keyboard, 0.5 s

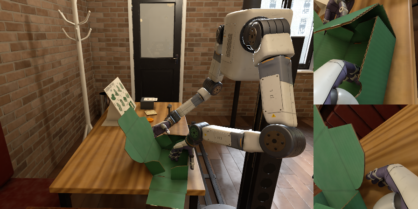R 11 550 1036, 3 19 -98, -99 16 0, 96, tips 16 -9 123, 21 106 124, 4 106 125, -13 107 122, -27 101 104. L 133 593 854, -2 99 -12, 57 -9 -82, 91, tips 15 8 123, 21 -106 124, 4 -91 125, -12 -106 122, -29 -104 102. Base. Camera 1413, 0 33 95, 100 0 0

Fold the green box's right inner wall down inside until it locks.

R> x1 L> z5 middle 1 -15 -1
